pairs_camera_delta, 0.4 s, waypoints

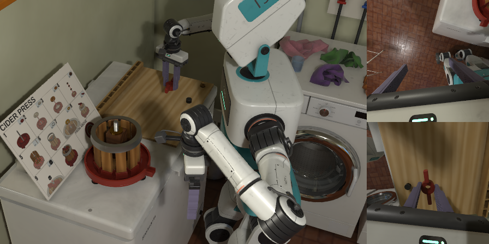R -53 -155 2071, -5 79 62, -82 -39 43, 38. L 18 197 1345, -5 79 62, -5 -62 78, 128. Base. Camera 1243, 5 -79 -62

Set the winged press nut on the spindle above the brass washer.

R: position x=-44 y=+15 z=-137 rotation rx=+0.3 ry=-6.3 rz=-5.1 grip=-10 | L: position x=+0 y=+0 z=+0 | base forward=+0 left=+0 turn_left=+0.0
